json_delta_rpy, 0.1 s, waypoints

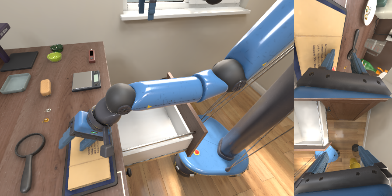R 635 55 1140, 4 5 -100, 83 -56 0, 94. L 521 688 961, 50 50 -71, 50 50 71, 50. Camera 253 755 1374, 30 -61 -73, -87 -48 4

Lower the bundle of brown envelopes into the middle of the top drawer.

{"right": {"position": {"x": -0.4, "y": 0.4, "z": 0.2}}, "left": {"position": {"x": 2.5, "y": -11.8, "z": -9.0}, "rotation": {"roll": 0.1, "pitch": 0.1, "yaw": 0.0}}}
